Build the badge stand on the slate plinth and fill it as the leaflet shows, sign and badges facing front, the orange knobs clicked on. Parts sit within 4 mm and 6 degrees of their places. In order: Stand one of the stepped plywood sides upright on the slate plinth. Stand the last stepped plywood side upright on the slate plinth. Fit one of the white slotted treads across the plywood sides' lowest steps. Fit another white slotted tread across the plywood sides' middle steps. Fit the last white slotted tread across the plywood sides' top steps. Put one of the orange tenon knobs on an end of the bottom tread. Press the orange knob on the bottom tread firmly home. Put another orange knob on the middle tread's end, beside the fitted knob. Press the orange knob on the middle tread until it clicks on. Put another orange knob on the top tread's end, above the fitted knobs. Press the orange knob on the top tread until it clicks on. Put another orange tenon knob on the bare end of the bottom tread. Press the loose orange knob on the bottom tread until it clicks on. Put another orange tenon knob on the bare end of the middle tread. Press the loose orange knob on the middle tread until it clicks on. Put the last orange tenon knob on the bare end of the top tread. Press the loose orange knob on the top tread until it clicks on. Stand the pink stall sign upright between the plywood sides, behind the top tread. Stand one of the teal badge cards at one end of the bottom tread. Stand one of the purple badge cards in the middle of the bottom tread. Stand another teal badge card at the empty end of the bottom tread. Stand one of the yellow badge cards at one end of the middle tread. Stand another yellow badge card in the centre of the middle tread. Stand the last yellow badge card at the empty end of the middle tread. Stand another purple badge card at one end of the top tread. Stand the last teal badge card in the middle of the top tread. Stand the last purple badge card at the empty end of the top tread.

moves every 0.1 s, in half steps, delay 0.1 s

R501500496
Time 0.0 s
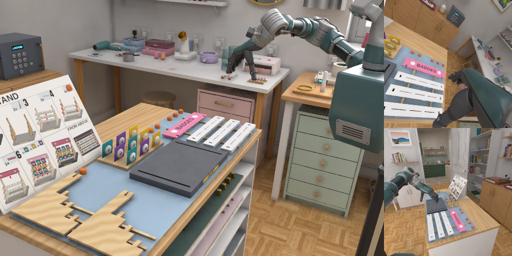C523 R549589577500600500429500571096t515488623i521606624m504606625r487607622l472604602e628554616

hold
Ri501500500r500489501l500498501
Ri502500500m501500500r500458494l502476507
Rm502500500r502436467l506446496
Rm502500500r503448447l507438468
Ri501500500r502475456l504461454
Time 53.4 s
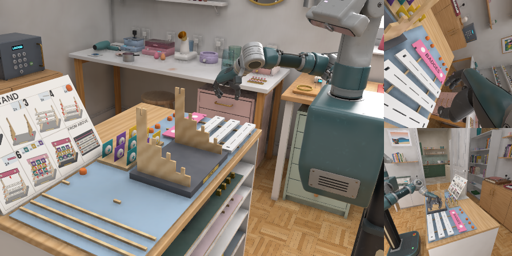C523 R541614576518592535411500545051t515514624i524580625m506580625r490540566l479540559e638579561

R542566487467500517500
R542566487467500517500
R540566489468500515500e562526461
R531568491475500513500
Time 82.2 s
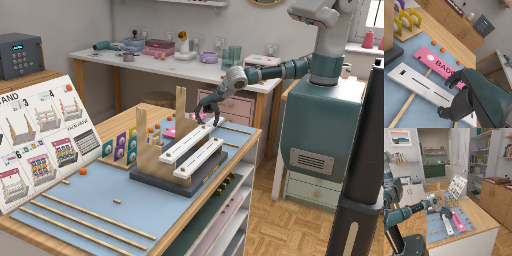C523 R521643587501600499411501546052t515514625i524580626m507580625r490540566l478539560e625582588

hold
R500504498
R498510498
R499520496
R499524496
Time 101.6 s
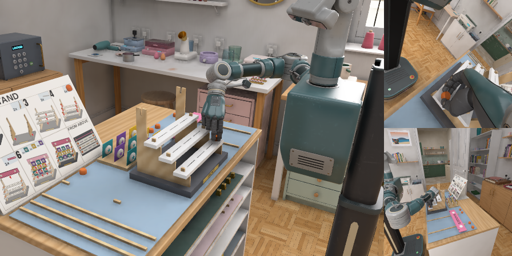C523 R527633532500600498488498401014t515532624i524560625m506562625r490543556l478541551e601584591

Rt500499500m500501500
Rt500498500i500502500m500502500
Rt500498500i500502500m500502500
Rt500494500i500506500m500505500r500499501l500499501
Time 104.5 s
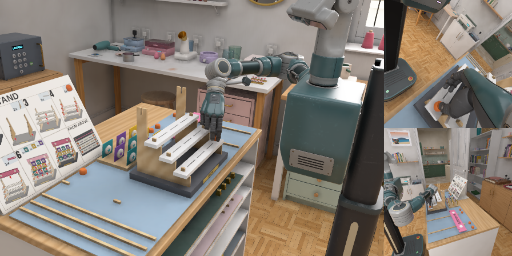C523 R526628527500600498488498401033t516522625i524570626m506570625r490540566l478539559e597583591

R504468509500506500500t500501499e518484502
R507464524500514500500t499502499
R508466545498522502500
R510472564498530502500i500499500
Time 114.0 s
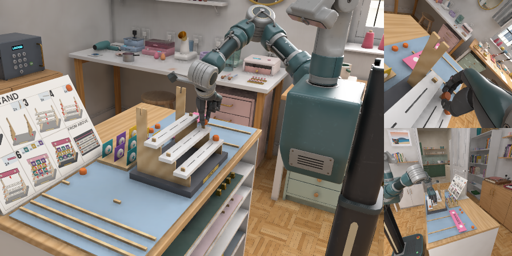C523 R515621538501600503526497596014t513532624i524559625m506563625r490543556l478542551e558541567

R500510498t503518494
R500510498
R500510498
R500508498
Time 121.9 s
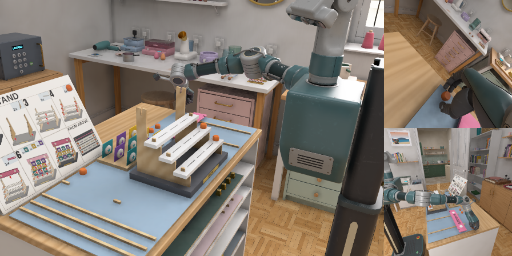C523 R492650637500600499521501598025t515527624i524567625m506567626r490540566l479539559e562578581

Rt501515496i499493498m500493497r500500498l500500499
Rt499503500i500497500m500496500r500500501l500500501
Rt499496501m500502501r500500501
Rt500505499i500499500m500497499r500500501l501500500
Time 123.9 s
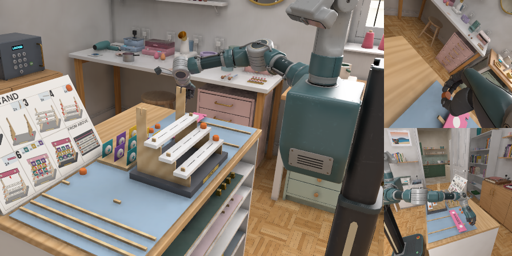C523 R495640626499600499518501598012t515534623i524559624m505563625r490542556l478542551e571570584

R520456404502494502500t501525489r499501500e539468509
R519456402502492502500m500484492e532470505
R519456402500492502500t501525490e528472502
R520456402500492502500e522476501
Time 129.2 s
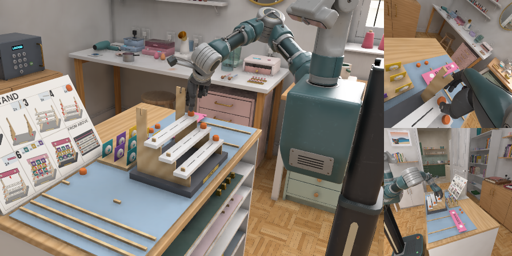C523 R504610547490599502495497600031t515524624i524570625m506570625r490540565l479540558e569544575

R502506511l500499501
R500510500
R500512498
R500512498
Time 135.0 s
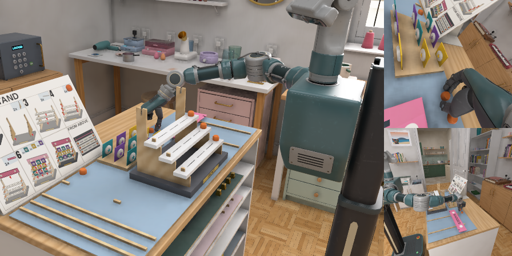C523 R466650581501600500405501469021t515529625i524565626m506565625r490540566l478539559e567583583

Rt500505500i500494500m500495500
Rt501506498i500497499m500497499
Rt502519493i499493497m500492496r500500498l501501498
Rt503529488i498488495m499488494r500500497
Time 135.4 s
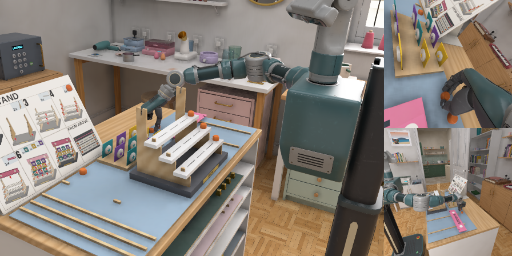C523 R466650581501600500405501469016t515532624i524562625m506563625r490540565l478539559e567583583

Rm499487493l501501497
Rt503529487i498485494m499485492r500500497
Rt503530487i497484494m500483492r500500497l501500498
Rl500500498
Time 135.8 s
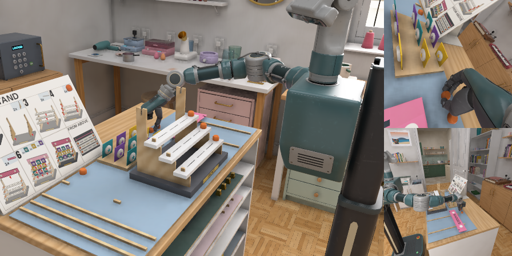C523 R466650581501600500405501469013t515533624i524561625m506563625r490541562l479540556e567583583

Rr500501497l500500498
Rt503529487i498486495m499485493l500500498
R502488498
R503476497500498500500t503527489i498487496m499486494r500501497l500501498
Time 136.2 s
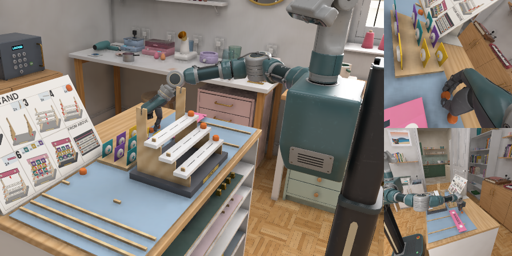C523 R466649581501600500405501469014t515533624i524561625m506563625r490541559l479540554e567582583

R503458486500496500500
R508442475500492500500t503525490l500501498e504472501
R515430454500484500500i498488495m499486494r500501499l500501499e507466504
R519428435498478500500t502523491m499487495l500501499e514470503
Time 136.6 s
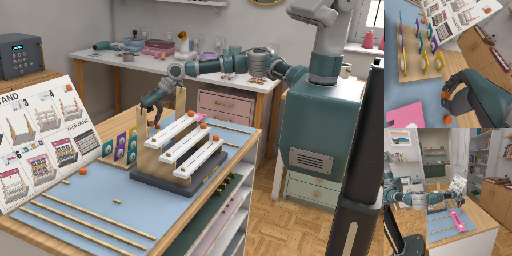C523 R467638576501600500407501463014t515533624i524561625m506563625r490542556l478541551e569576584

R522432421498474500500i498489496e508474502
R524438413498472498500t502525490i497488496m500486494e504476499
R523440411498470498500t503525490e499476496
R523444409497470497500
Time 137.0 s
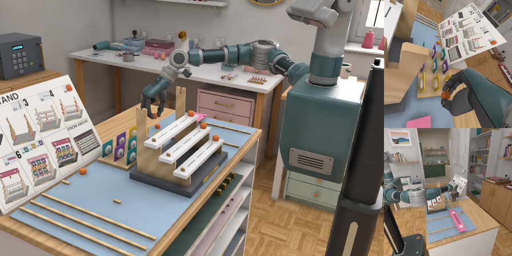C523 R472624558502600500417502444014t515533624i524562625m506563625r490543556l478542551e571570584

R525448407496472499500
R528450406498472500500
R532456405500472500500t502524491
R533460403498470502500e491484494
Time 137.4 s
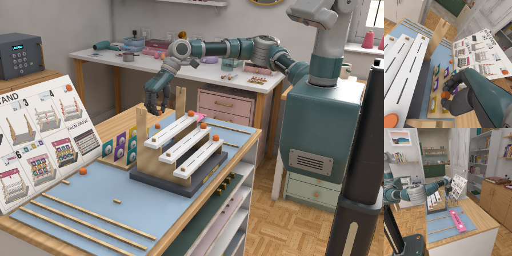C523 R478614538503600499431501428014t515533624i523562625m507563625r490543556l478542551e570566583

R535466401498470502500e486480491
R537474402498472502500
R541484401498472502500
R543492401498472502500
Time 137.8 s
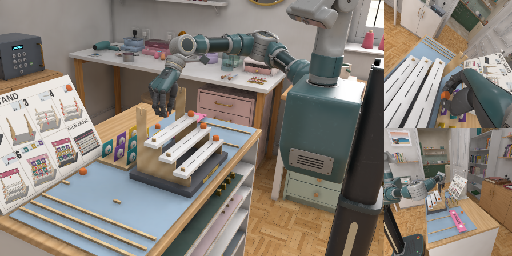C523 R487608517501600498448499414014t515533624i523561625m507563625r490543556l478542551e566563581

R541502401500470502500e473496485
R539514400500470502500t503523491i498489496m499487494e465500482
R537524400498470502500e460506478
R535534403498470500500
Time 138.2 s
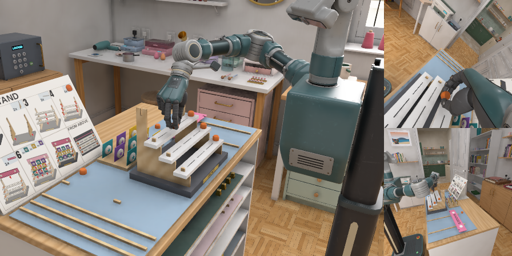C523 R495611496500600498469498405014t515533624i523561625m506563625r490543556l478542551e559563577

R526546412500472500500t503525490
R519556424500476502500
R514558448500484502500t503526490i498488496m499486494
R511556472500490502500e480528489
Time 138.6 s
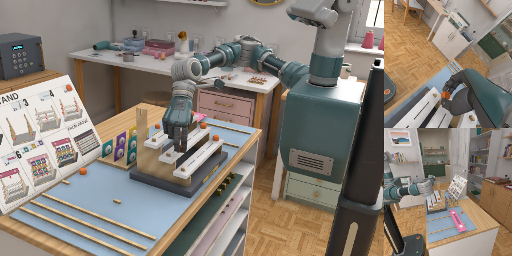C523 R500622480500600498486498401014t515533624i523561625m506563625r490543556l478542551e549568571

R505544489e491520496
R501528496
R500514498
Rt502524490
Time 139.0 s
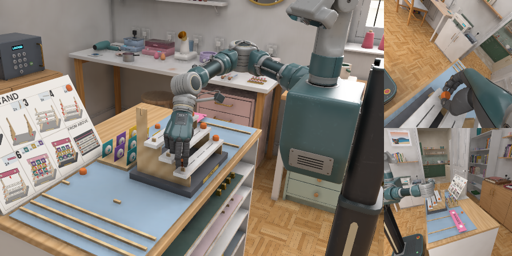C523 R500629479500600498488498401014t515533624i523562625m505563625r490543556l478542551e548571570

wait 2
R502500498
R504502499
R504506499
R503510497
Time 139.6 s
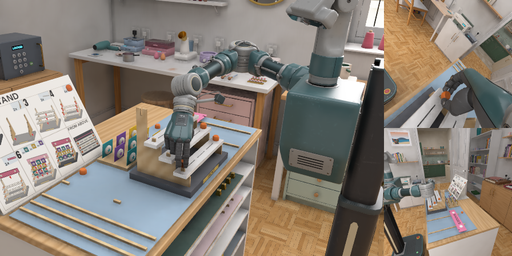C523 R501629479500600498488498401014t515533624i523562625m505563625r490543556l478542551e548571571

R503512497
R503510497
R500510498
R500510498
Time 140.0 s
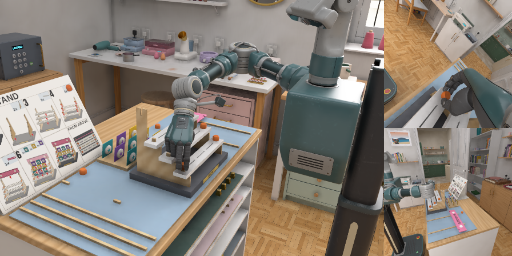C523 R501631479500600497488497401014t515533624i523562625m505563625r490543556l478542551e548573571

R500506498
hold
hold
hold
Rt501519493i499490496m501489495
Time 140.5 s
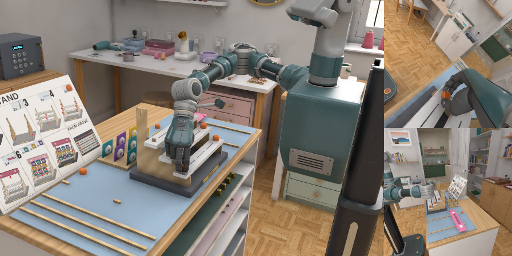C523 R501633479500600497488497401014t515533624i523562625m505563625r490543556l478542551e548573571

Rt500506498i500497499m500496499
Rt500499500i500501500m500501500
Ri499502500
Rt500499500i499502500m500502500
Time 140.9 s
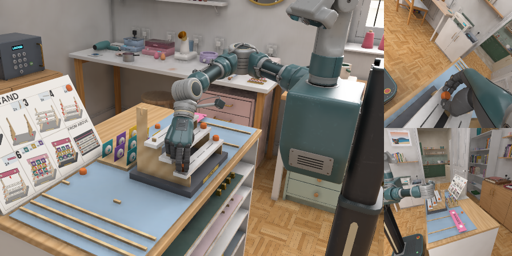C523 R501633479500600497488497401018t515531624i523563625m505564625r490543556l478542551e548573571

Rt500498500i500502500m500502500
Rt500494500i500506500m500506500r500499501l500499501
Rt501493500i501506500m500506500r500499504l500500503
Rt501495500m501504500l500499504
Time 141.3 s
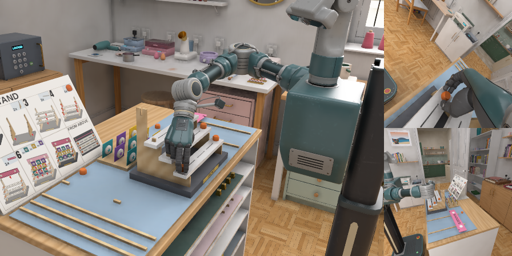C523 R501633479500600497488497401028t515526624i523568625m505569625r490542557l478541552e548573571

Rm501500500r500499507l501497504
Rm501499500r500499505l501498505
R500490498r500499505
R501478496r500500502
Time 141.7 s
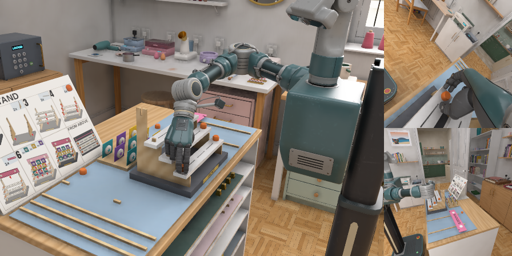C523 R501632479500600497488497401031t515524624i524570625m506570625r490541564l478539558e548573571

R500474490r500500502l501500502
R499476479
R495486470e482484481
R493496468
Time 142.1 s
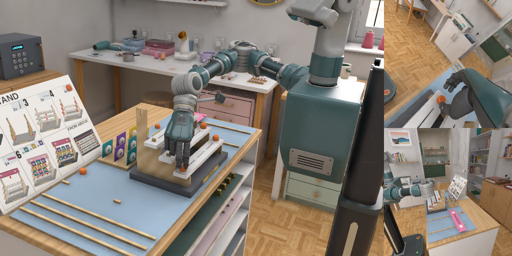C523 R500627476500600498488498401031t515524624i524570625m506570625r490541566l479539560e546570568

R497504477
R500510490
R501512496
R500512498
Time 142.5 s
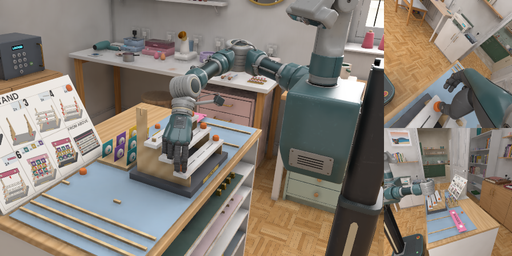C523 R500629473500600498488498401031t515524624i524570625m506570625r490541566l479539560e544570567

R500512498
R502516498
Rt499499501
R503514497500500500500
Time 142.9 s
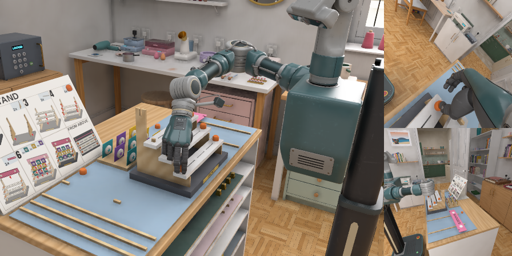C523 R500629473500600498488498401030t515525624i524570625m506570625r490541566l479539560e544570567

hold
R500514498
R500512498
R502504498
R502494498t499498501
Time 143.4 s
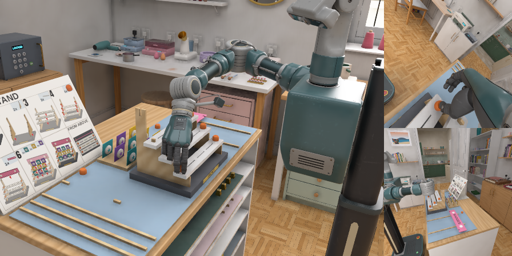C523 R500629473500600498488498401030t515525624i524570625m506570625r490541566l479539560e543570566

R500484498t499498501
R500474498
R500462508500502500500t500501499
R497454522500506500500i500499500e520476513
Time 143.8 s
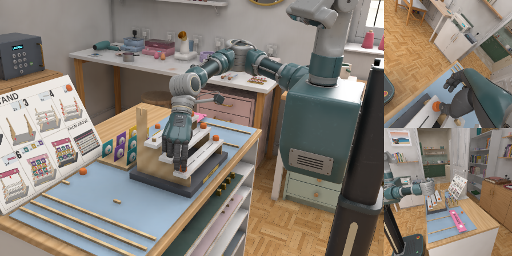C523 R500625474500600498488498401032t514522625i524570625m506570625r490541566l479539560e545568567

R489448547500512500500e535474525
R482446568500516500500e546480533
R476452585500520498500
R471462590500522498500
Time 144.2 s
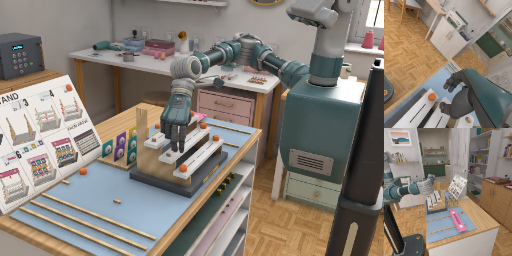C523 R497614486499600498478498402030t515524624i524569625m506570625r490541566l479539560e554564574

R466472593502520498500
R464480594502520500500e538502523
R463490596502522500500e534504520
R463498596502522498500e529506517
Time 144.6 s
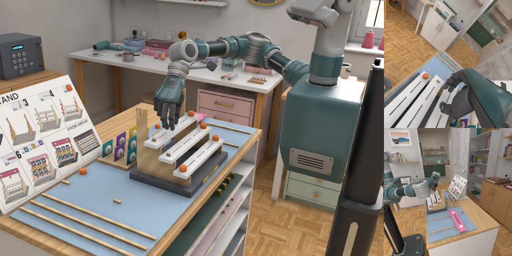C523 R489609507500600498463498407030t515524624i524569625m506570625r490541566l479539560e562564579

R463508596502520498500e520512513
R464516594502520498500e518518512
R468524595502520500500e518520512
R472530594502520500500e512516509
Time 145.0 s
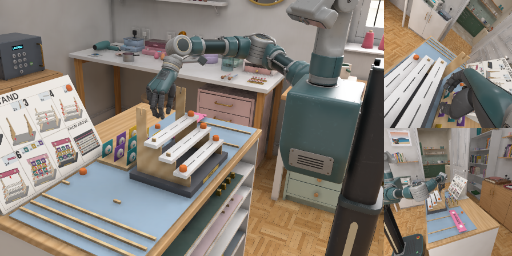C523 R481611528501600499449499414030t515524624i524569625m506570625r490541566l479539560e566567582

R476534595502520500500
R480536594502520500500
R485538593502520498500
R487540593502520498500
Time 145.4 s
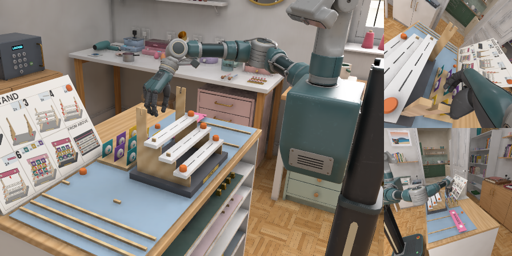C523 R475618550501600499436500423030t515524624i524569625m506570625r490541566l479539560e569572584

R491542594502520500500e503520505
R493542595502520500500e503518503
R495540595502520500500e496522501
R495542591502520500500e490526500
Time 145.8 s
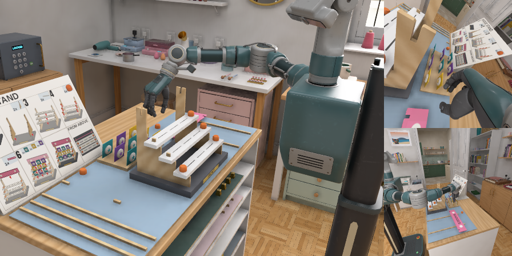C523 R473628571501600499425501433030t515524624i524569625m506570625r490541566l479539560e570577584

R495544585502518500500e489522495
R495544575502516500500e483526494
R496544552502512500500
R500542529502506500500
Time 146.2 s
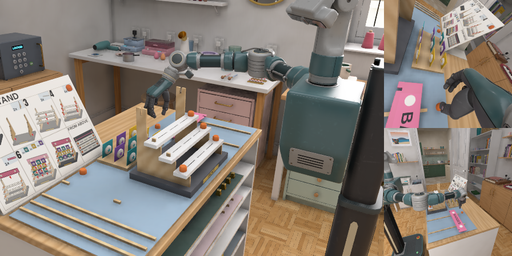C523 R472638589501600499417501444030t515524624i524569625m506570625r490541566l479539560e567582583

R500534510
R500524500
R501512496
hold
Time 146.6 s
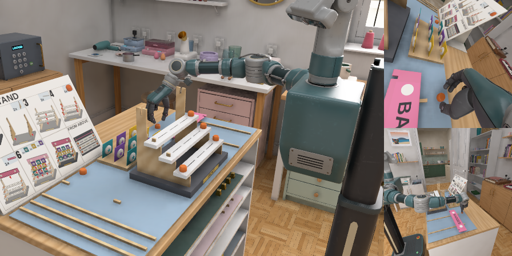C523 R471645592501600500416501445030t515524624i524569625m506570625r490541566l479539560e566585583

hold
R501504496
R501508496
R501516496
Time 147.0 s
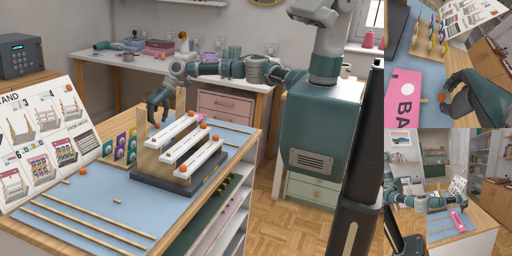C523 R471646592501600500417501445030t515524624i524569625m506570625r490541566l479539560e566586583

R501520496
R501518496
R500510498
R502506498
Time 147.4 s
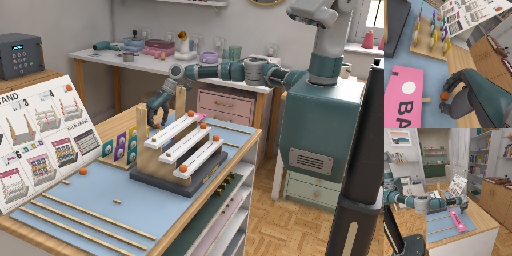C523 R471650592501600500417501445030t515524624i524569625m506570625r490541566l479539560e566588582

hold
R503498497
Rt500502500i500498500m500497500
Rt500507500i500492500m500491500
Rt500510500i500493500m500495500
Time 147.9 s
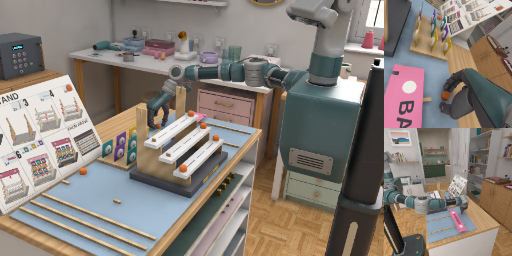C523 R471650592501600500417501445028t515525624i524568625m506568625r490541566l479539560e566588582

Rt500504500m500495500
Rt500499500m500499500
Rt501511496i499494498m500492497r500500498l500500499
Rt503526490i498487495m499486493r500500497l500500497
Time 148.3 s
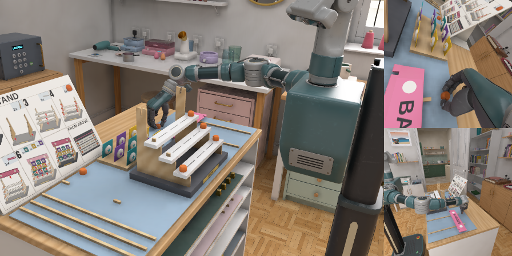C523 R471650592501600500417501445019t515529624i524562625m506563626r490541566l479539560e566588582

Rt504535484i497483493m499482491
Rr500500497l501500497
Ri497483494r500500497l501501497
Rm500482491
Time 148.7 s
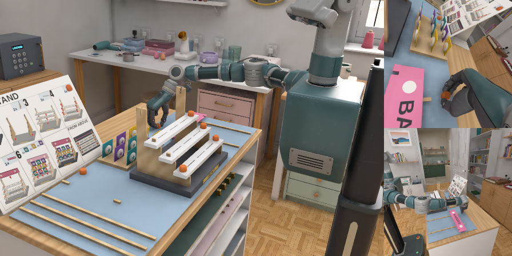C523 R471650592501600500417501445013t515533623i523561624m506562625r490540563l479539556e566588582

Ri497483493r500500497l500500498
Rt503531486i497484493l500500498
R500496498t503528488i497486494m497484493r500501497l500500498
R500488498t503527489i498488495m497485493l500501498
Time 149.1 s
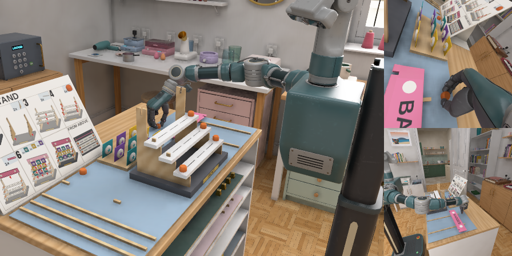C523 R471650592501600500417501445014t515532623i524560625m509562625r490540559l479540553e566588582

R501476494t503525490i498489496m497486494r500501498
R504462484502498500500t503524491r499501498l500501499e501478504
R505452470502494500500l500501499e507470506
R506446446500490500500t502524491
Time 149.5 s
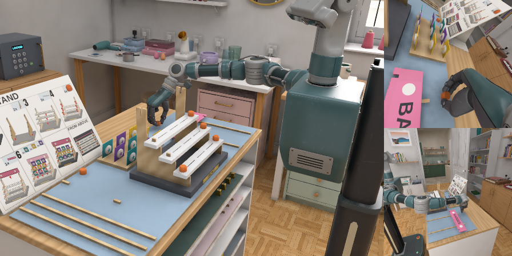C523 R471644590501600501417501444014t515532623i524560625m505561625r490542557l479541552e567583583

R507444426498484500500r500501499
R508442412498480500500t502525490i498488495
R510446404498478500500
R512448404498478500500t502526489i498487495e504474499
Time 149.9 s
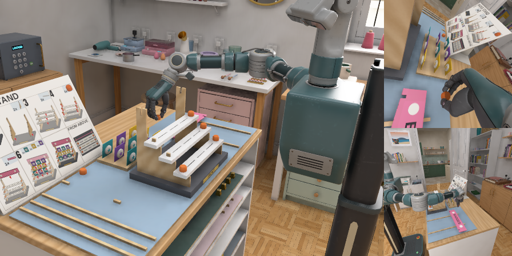C523 R473632574501600500425501434014t515532623i524560625m505561625r490543556l478541551e570578584

R512450404500478500500t502527489m501486493e495474497
R512450402500478500500t502528488m501485493e493474494
R514452403498478500500i497487495
R516452403498478502500
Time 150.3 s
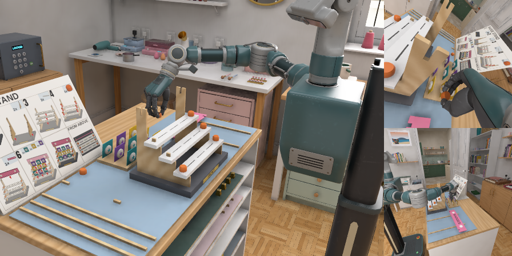C523 R476622553501600500437501422014t515532623i524560624m507562625r490543556l478541551e569572583

R519452402498478502500
R522456403498478500500t502527489e486478491
R527460401498478500500e484474488
R531468400498478502500
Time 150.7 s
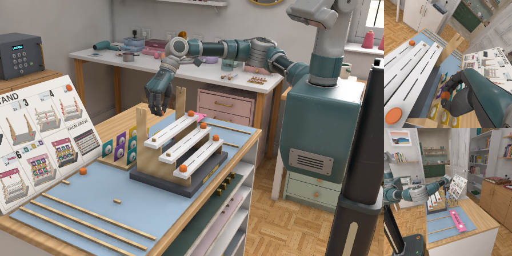C523 R480612533500600499451500413014t515532624i523560624m507562625r490543556l478541551e566567581

R535476399498478502500
R538486398500478502500t502526490i498488496m498486494
R538494398500480500500
R530504396498478500500e464496479
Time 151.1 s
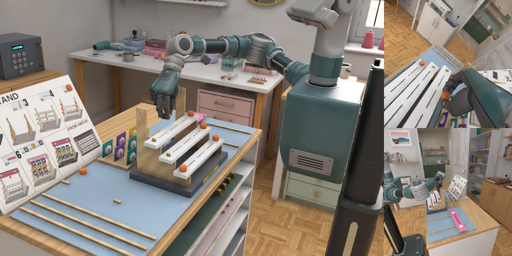C523 R488608511499600499466499406014t515532623i523560625m506562625r490543556l478541551e561565579

R519512398498476500500e453496471
R504522404498476500500t502524490m501486493e445506465
R492530418498480500500e443516462
R488536444498486500500
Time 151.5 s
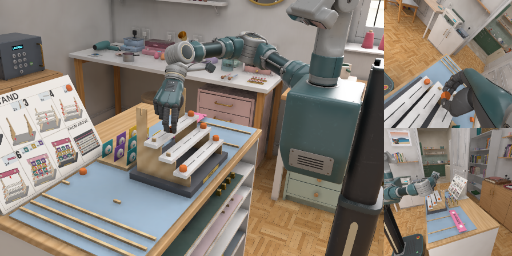C523 R491611490500600498483498402014t515532623i523561625m506562625r490543556l478541551e550565571

R493540470500492500500
R497534487
R499526496
R500514498
